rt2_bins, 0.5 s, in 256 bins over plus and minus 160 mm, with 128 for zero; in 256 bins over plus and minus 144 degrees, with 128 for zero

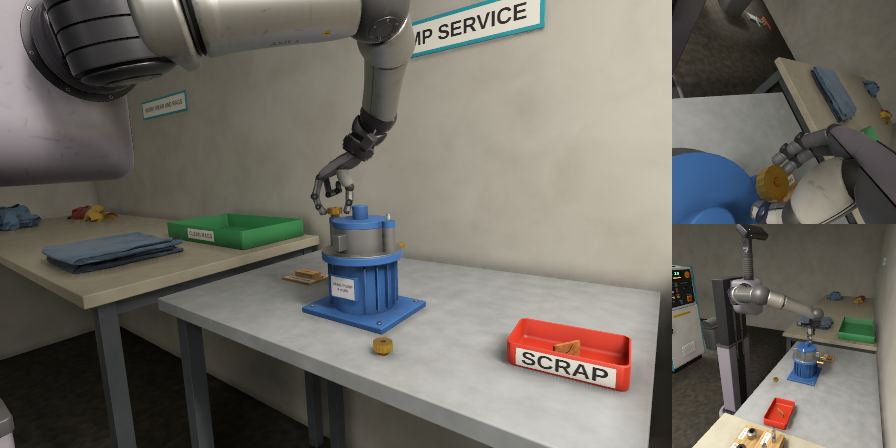R 487 -79 199, 0 -2 -100, -38 93 -2, 36, tips 12 14 104, 20 62 105, 4 63 106, -8 35 50. Base. Camera -114 -596 292, 75 64 -15, 64 -76 -5

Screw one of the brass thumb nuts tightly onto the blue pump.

0 128 128 128 128 128 184 139 128 128 128 128 129 128 129 128 128 128 127 131 128 128 128
